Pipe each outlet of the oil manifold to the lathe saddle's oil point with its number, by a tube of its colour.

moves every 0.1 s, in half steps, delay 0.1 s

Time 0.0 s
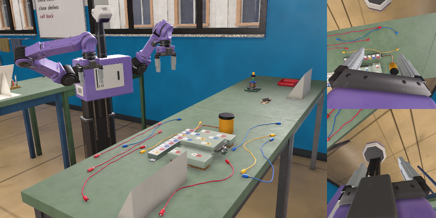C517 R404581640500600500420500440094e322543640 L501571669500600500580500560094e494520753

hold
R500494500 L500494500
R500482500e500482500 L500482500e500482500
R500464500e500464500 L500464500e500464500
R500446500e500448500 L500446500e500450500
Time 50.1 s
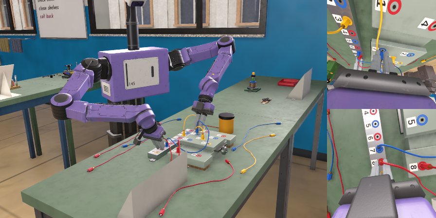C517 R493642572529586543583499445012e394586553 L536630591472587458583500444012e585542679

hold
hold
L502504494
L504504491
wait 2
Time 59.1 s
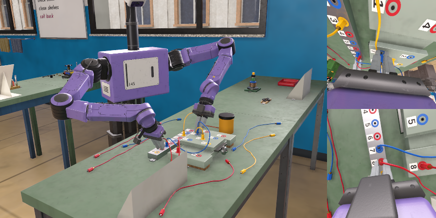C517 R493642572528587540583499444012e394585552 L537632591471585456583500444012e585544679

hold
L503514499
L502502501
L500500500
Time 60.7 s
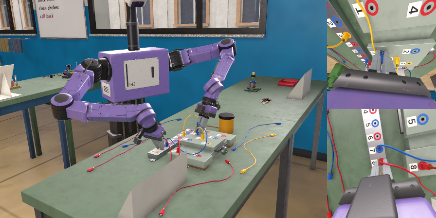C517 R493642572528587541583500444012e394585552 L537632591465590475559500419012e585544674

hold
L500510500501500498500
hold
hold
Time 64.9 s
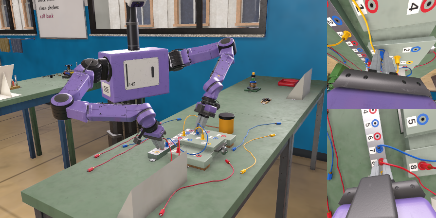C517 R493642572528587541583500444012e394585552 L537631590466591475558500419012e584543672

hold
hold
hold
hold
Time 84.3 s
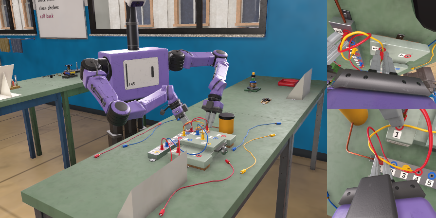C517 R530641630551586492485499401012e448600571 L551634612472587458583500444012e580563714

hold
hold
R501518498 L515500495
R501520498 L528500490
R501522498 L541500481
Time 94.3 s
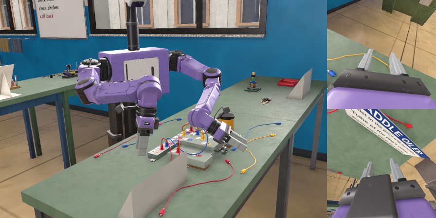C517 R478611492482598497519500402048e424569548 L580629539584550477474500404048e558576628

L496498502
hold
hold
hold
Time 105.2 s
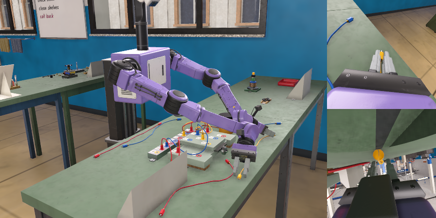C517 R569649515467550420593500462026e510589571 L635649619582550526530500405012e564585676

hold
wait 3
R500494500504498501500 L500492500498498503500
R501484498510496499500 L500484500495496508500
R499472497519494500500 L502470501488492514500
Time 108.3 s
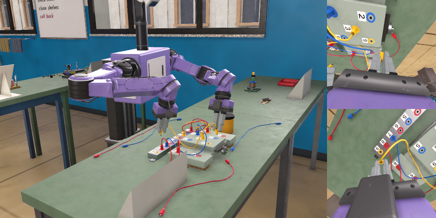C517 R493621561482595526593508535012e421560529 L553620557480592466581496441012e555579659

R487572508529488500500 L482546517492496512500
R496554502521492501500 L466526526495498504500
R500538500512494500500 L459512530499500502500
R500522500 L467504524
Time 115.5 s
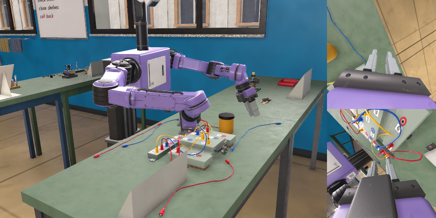C517 R515610541477569568501570429027e446565524 L606615596539591487529475408027e571574685

R522506488496534528500 L554508523509512479500e502510518
R522506488496536528500 L554508523507512478500
R523506486496536528500 L553508525506512480500
R523506486494536527500 L551506524506512480500
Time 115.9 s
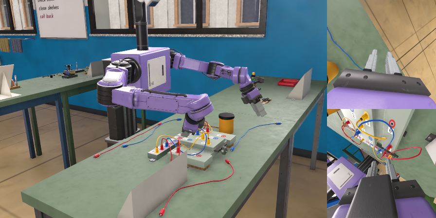C517 R519611539480568571472566430027e450565524 L615617600550586488518477404027e572575689

R523506486496536528500 L552506527509512479500
R523506486496536528500 L551504524509514479500
R523506486496536528500e518504502 L553504525507514478500e505504525
R523506486496534528500 L551502524506512480500e504506524
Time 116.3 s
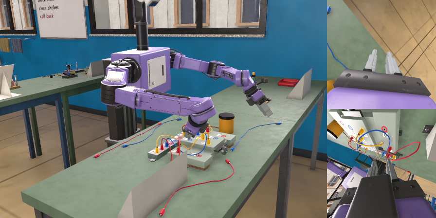C517 R523612536485567573446556438027e453564524 L625618605559580488508480402027e573575693

R523506486496534528500 L550504526506512480500e504506524
R523508486496536528521 L548504525507512478500e503504521
R523508486496536528500 L550504526509512479500
R523508486496536528500 L550502523509512479500
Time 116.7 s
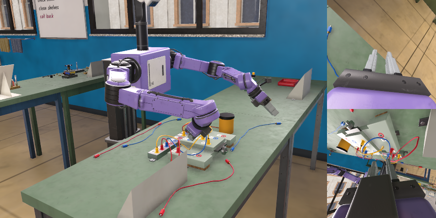C517 R528614533490566574422540453045e457565524 L635619610569571486496485401027e573576698

R523508486496536528500 L550500523506512480500
R521510485496536528500 L547502523506514480500
R520510487497534527500 L545502522506514480500
R519510489497536527500 L543502521509514479500e500502522
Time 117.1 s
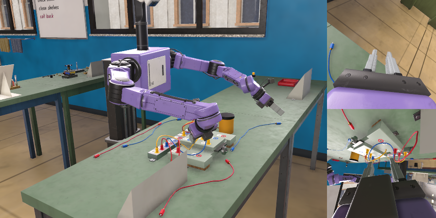C517 R532615531494567574408526469048e460564525 L643619614576563484488490401027e574575701

R519508489496536528500 L538500518509512479500e499508516
R518510490496534528500 L536500519507512478500
R515508491497528522500 L531500515505510482500
R513508492498522518500 L525502514504508486500
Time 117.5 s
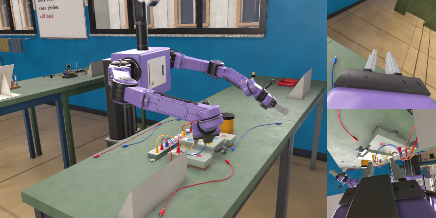C517 R535617529498568574401508490048e463564525 L651619617582554481479497402027e574576705

R508504495499514509500 L515500510
hold
hold
hold
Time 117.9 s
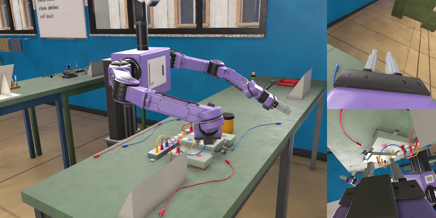C517 R537618528501568573400500501048e464563525 L654619619584550479475500403027e574576706

hold
B500500501
B500500511
B500500528
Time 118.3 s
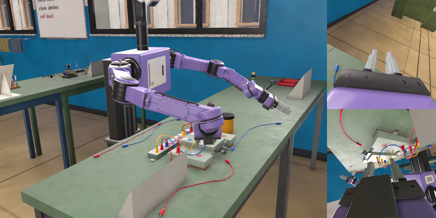C517 R537618528501568573400500500048e464563525 L654619620584550479476500403027e574576706

L502500504 B500500547
R504498505 B500500558
R506498506 L505502508 B500500559
B500500551
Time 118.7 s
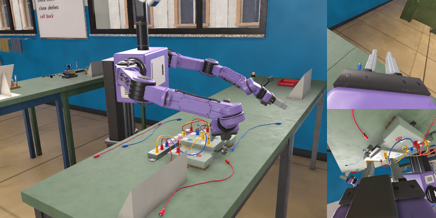C517 R555618540491568573401501487048e479563527 L658619646586550491489500401027e568576719

L497498498 B500500534
R496500495500500500500 B500500514
R494500491 L497498491
hold
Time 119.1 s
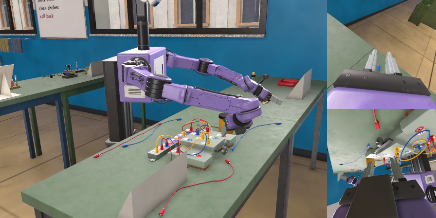C517 R565618549484568571402500478048e494563530 L658619664587550498497500400027e561576731

R498500499
L501500503
hold
hold
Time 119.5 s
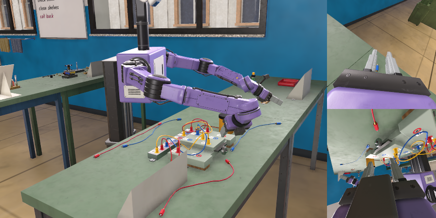C517 R564618548485568571402500479048e493563529 L658619662587550498497500400027e561576730

hold
R498506499
R500540500
R500580500
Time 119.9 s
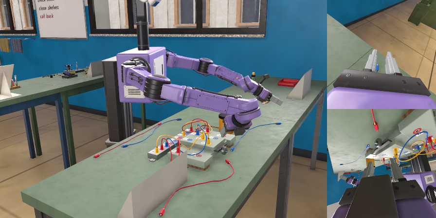C517 R564618548485568571402500479048e493563529 L658619662587550498497500400027e561576730

R500608500
R501608498
R500574500
R499534502
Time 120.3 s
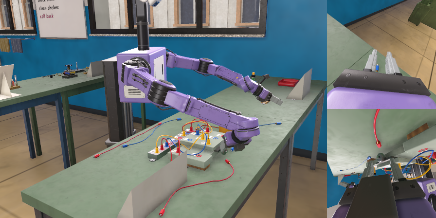C517 R564637548484568572402500478048e497569532 L658619662587550498497500400027e561576730

hold
hold
hold
R501518498500498500478
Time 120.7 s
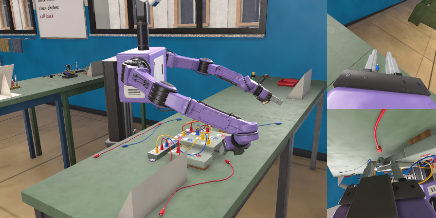C517 R564639548485568571402500479048e498571533 L658619662587550498497500400027e561576730

R501534498499494502500e521526516
R500544500
R500538500
R500532500500500500500
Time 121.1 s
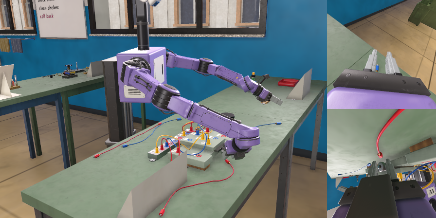C517 R564644548482568571403499476026e500574535 L658619662587550498497500400027e561576730

R500524500
R500516500
R500510500
hold
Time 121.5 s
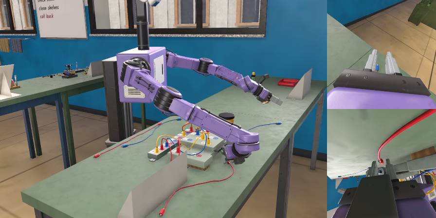C517 R564649548482568571403499476026e502577537 L658619662587550498497500400027e561576730

R500502500
hold
hold
R500500500500500500474
hold
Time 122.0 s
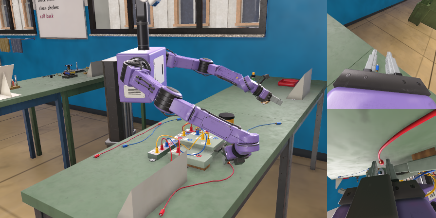C517 R564649548482568571403500476014e503577537 L658619662587550498497500400027e561576730

hold
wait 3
R498492499500504500500
R499482502500508500500
R500470500500514500500
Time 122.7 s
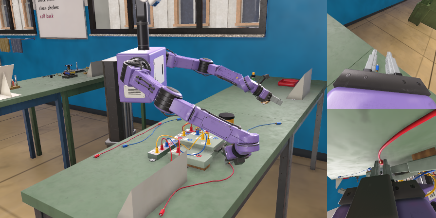C517 R564649548483568571403499477012e502577537 L658619662587550498497500400027e561576730

R503462502500520500500
R517458514501524498500
R539460528501528498500
R561468545500530500500
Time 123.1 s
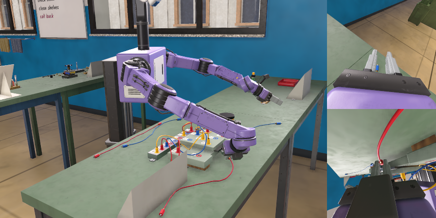C517 R565643548491568572401500488012e496573532 L658619662587550498497500400027e561576730

R578476556500530500500
R589482565500530500500e529502514
R595488567501530498500
R599492572501530498500
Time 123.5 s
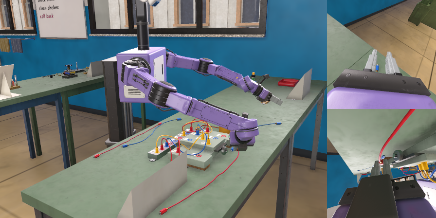C517 R578638558504568573400499506012e498571533 L658619662587550498497500400027e561576730

R602494571499530497500
R603496572498532499500
R602498571498532499500
R596498570500532500500e549508542
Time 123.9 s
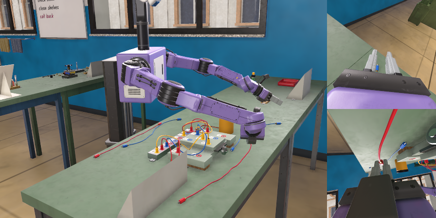C517 R596636571518568571403500525012e507571539 L658619662587550498497500400027e561576730

R588500562498530499500
R575502554501526498500
R561500542499520497500
R539500525
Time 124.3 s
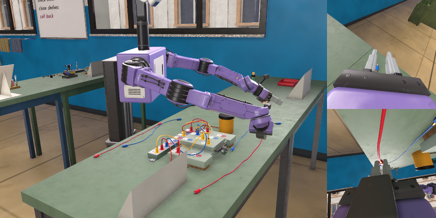C517 R612636583530568567409499542012e515572547 L658619662587550498497500400027e561576730

hold
R503500502500502500500
hold
hold
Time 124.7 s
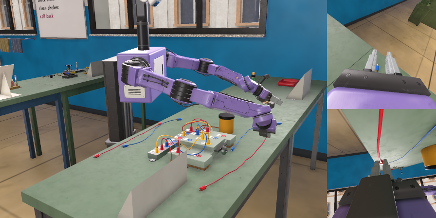C517 R617636586534568565411500546012e518572550 L658619662587550498497500400027e561576730

hold
hold
R496498499497494493500
R490496501496488488500
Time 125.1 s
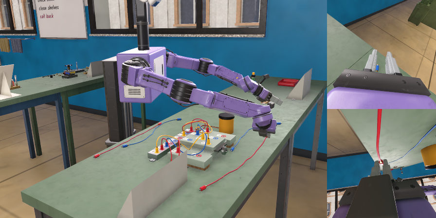C517 R616636586534568565411501546012e518572550 L658619662587550498497500400027e561576730

R484494502491478480500
R481494504490472475500
R480492506488468471500
R477490506488466471500
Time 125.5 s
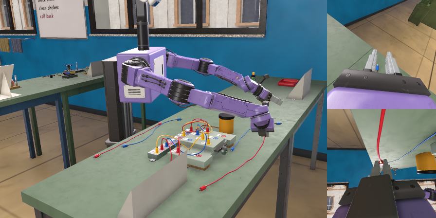C517 R613635587534567566407517531012e515572546 L658619662587550498497500400027e561576730

R475490505488466471500
R474490507488466471500
R472488506489468469500e472506477
R472488506489468469500e475510479
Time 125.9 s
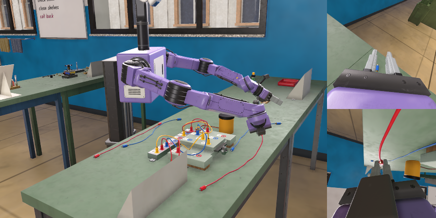C517 R610634588533566568407534512012e512572544 L658619662587550498497500400027e561576730

R473488504489468469500
R473488504488466471500
R472488506488466471500
R472488506488466471500
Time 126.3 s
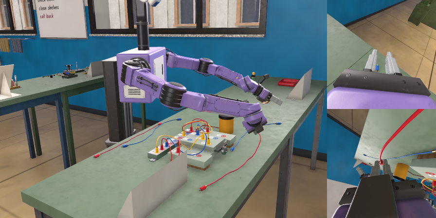C517 R605632588531564570415552490012e508573540 L658619662587550498497500400027e561576730

R471486507489468469500
R471486505489468469500
R471484505489468469500
R472486506486466470500
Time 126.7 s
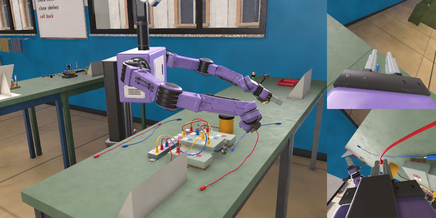C517 R599629589529563572431566470012e503573537 L658619662587550498497500400027e561576730

R472486506486466470500e479504489
R472484506488466471500e480506490
R472484503488468471500
R473482504489468469500
